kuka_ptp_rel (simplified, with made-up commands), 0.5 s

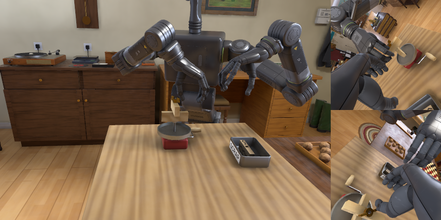R joints 92 0 -57 60 97 -92 -52, 517 102 935, 0 0 -100, -38 93 0, 37, tips 19 23 124, 21 75 126, 4 75 126, -13 76 121, -27 78 109. L joints 61 51 -16 111 92 -91 -35, 486 242 973, 30 -6 -95, -25 96 -14, 63, tips 15 -8 124, 21 -85 126, 4 -85 125, -13 -86 122, -27 -87 110. Torso joints 179. Base. Camera 1227 259 1153, -89 -30 -34, -33 94 3

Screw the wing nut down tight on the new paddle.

R: PTP_REL {A1 -0.40, A2 2.84, A3 1.07, A4 0.60, A5 0.42, A6 -1.74, A7 -1.82}
R: GRIP(41.0)
R: SET_thumb({thumb_x -2.7, thumb_y -3.8, thumb_z 0.6})
L: PTP_REL {A1 0.05, A2 -0.02, A3 -0.03, A4 0.08, A5 -0.02, A6 -0.02, A7 0.10}
